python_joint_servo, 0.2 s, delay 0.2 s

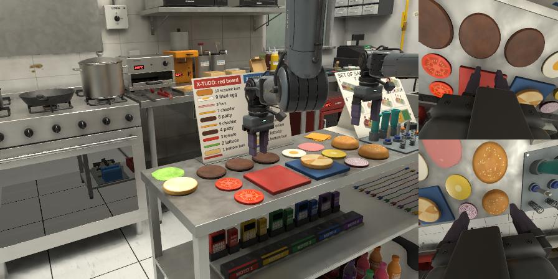R joints -23 -3 10 117 20 -94 -29, 284 -322 932, 0 0 -100, 0 -100 0, 94. L joints -2 0 -28 88 19 -86 11, 379 85 870, 0 0 -100, 4 -100 0, 34. Torso joints 630. Base. Camera -453 735 1246, 83 -46 -30, -50 -87 -3
right.servo_j([-0.400, -0.048, 0.168, 2.038, 0.342, -1.640, -0.514])
right.gripper.move(0.094)
left.servo_j([-0.039, -0.006, -0.488, 1.540, 0.340, -1.499, 0.189])
left.gripper.move(0.034)
torso.move(0.630)
base.move(0.000, 0.000, 0.000)

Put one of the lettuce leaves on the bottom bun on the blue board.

right.servo_j([-0.399, -0.046, 0.167, 2.038, 0.342, -1.640, -0.513])
left.servo_j([0.021, -0.023, -0.229, 1.467, 0.236, -1.485, 0.051])
